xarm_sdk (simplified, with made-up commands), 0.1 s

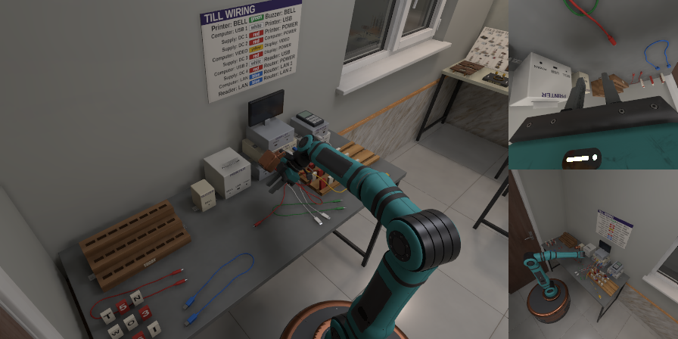R 569 105 941, 12 65 -75, -99 15 -2, 31. Camera -261 519 1807, 71 -29 -64, -38 -93 0
arm.set_servo_cartesian([568.5, 104.9, 940.6, -178.2, 41.6, -97.5])
arm.set_gripper_position(238)

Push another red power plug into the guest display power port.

arm.set_servo_cartesian([527.5, 153.5, 898.5, -178.9, 41.8, -76.5])
